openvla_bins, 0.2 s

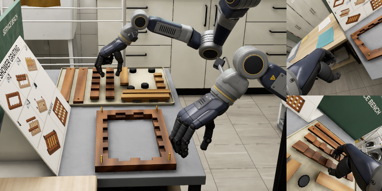R -129 -87 1690, -2 91 41, -100 1 -7, 41, tips 15 19 124, 24 75 125, 7 75 125, -10 40 66, -21 39 59. L 115 119 1018, -2 91 41, 98 -8 21, 41, tips 15 -19 124, 21 -75 125, 4 -75 125, -12 -75 122, -27 -78 109. Base. Camera 1545, 2 -91 -41

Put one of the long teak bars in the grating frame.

128 130 128 128 128 128 109 128 128 128 128 128 128 128 128 128 128 128 128 128 128 128 128 128 128 128 128 128 109 128 128 128 128 128 128 128 128 128 128 128 128 128 128 128 128 128 128
